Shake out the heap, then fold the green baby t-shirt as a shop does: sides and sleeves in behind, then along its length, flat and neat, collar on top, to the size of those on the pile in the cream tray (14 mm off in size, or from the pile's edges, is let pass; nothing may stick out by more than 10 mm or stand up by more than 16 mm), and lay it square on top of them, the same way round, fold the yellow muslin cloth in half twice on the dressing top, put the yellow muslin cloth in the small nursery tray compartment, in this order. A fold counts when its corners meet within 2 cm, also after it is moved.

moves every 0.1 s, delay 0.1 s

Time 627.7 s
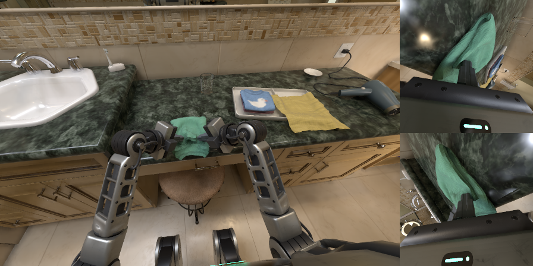C548 R500601333439564546552577462000e554602249 L483601333546564561539424552000e445602238 E494548

R503500498 L497500497
R504500498 L497500496
R504500498 L496500495
R504500497 L496500495
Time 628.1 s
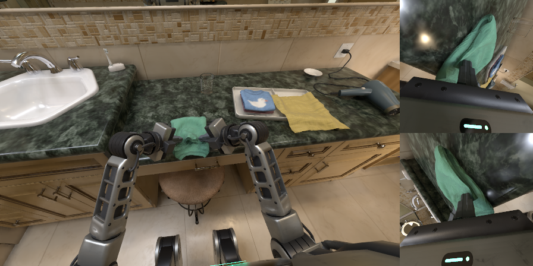C548 R502601333439564546552577462000e555602248 L482601331545564561539424552000e444602236 E494548

R504500497 L496500495
R503500498 L497500496
hold
hold
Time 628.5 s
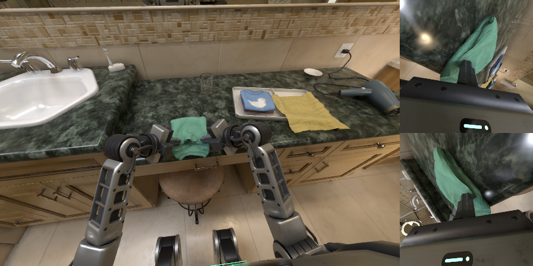C548 R503601332439564546552577462000e556602247 L481601330546564561539424552000e443602235 E494548

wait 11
R501500499 L499500499
R502500498 L498500498
R502500497 L498500497
R502500497 L498500496
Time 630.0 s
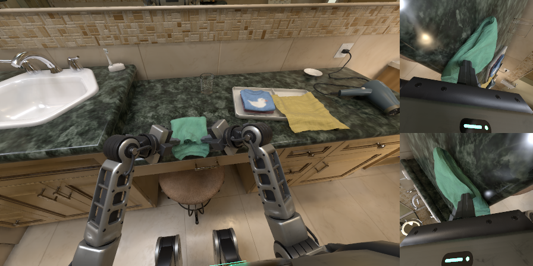C548 R503601331439564546552577462000e556602246 L480601329546564561539423552000e443602234 E494548

R503500497 L498501496
R503500497 L497501496
R502500498 L498500497
R502501498 L499499498
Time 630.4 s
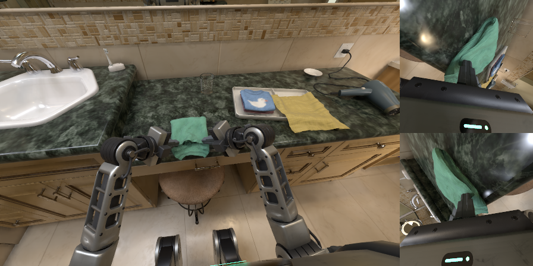C548 R505601330439564546552577462000e557602245 L479601327546564562539423552000e442603233 E494548

L499500499
hold
hold
hold
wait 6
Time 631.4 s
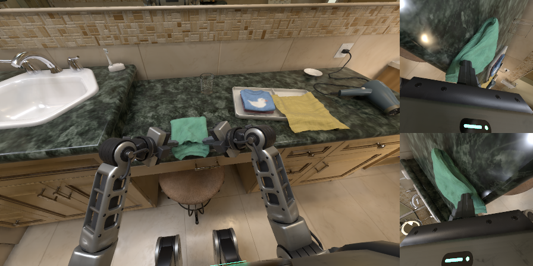C548 R505601330439564546552577462000e557602245 L479601327546564561539424552000e442603232 E494548

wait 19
R500501500 L500501500
R500502500 L500502500
L500502499
R500501499 L500501498
R501500497 L501500497
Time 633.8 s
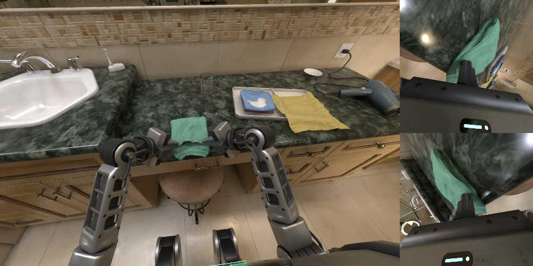C548 R505602329439564546552577462000e557603244 L479602327546564561539424552000e442603232 E494548

R501500495 L501500496
R501500494 L501500495
R500500495 L500500495
R501500496 L500500496
